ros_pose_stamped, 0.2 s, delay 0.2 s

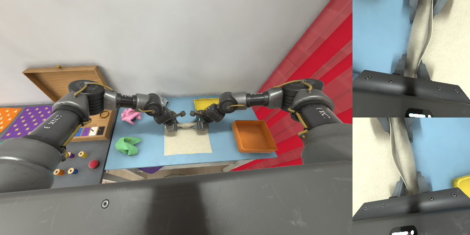R 482 -151 23, 21 36 -91, 98 -3 22, 28. L 486 -45 23, 19 -38 -91, -98 2 -21, 26. Base. Head -5 57. Camera 120 -7 688, 54 -5 -84, -9 -100 0
right_pose: {position: {x: 0.4824, y: -0.1506, z: 0.0231}, orientation: {x: -0.686, y: -0.695, z: -0.209, w: 0.053}}
right_gripper: {position: 0.0284}
left_pose: {position: {x: 0.4856, y: -0.0452, z: 0.0230}, orientation: {x: 0.668, y: -0.712, z: 0.208, w: 0.061}}
left_gripper: {position: 0.0260}
base: {forward: 0.0000, left: 0.0000, turn_left: 0.000}
head: {pan: -0.086, tilt: 0.995}

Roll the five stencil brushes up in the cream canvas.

right_pose: {position: {x: 0.4786, y: -0.1496, z: 0.0268}, orientation: {x: -0.658, y: -0.697, z: -0.283, w: -0.027}}
right_gripper: {position: 0.0255}
left_pose: {position: {x: 0.4812, y: -0.0453, z: 0.0264}, orientation: {x: 0.640, y: -0.714, z: 0.282, w: -0.019}}
left_gripper: {position: 0.0235}
head: {pan: -0.083, tilt: 0.996}
